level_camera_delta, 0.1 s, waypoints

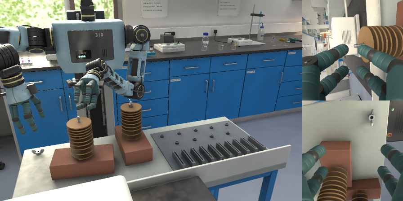R -392 377 705, 20 98 2, -17 1 99, 77, tips 19 -45 131, 19 47 132, -19 47 132, -19 -47 132. L -225 323 732, -3 28 -96, 1 96 28, 12, tips 18 15 131, 19 -13 131, -19 -14 131, -19 14 131. Base. Camera 534, 0 39 92, 100 0 0

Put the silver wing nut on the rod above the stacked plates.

R473579549499498512474t500514500i500486500m500486500r500514500 L552441491499500499524t500511500i500488500m500488500r500512500 B500499500
